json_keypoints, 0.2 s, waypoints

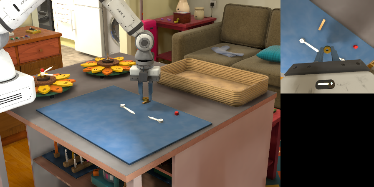R 449 -418 66, 0 -1 -100, 53 -85 0, 24. Base. Camera -577 -1378 625, 67 65 -36, 69 -73 -2
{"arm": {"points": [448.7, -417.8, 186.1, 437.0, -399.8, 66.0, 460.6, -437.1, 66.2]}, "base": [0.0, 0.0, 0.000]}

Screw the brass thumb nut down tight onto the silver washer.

{"arm": {"points": [457.9, -399.7, 225.3, 451.9, -392.2, 105.3, 464.2, -408.4, 105.4]}}
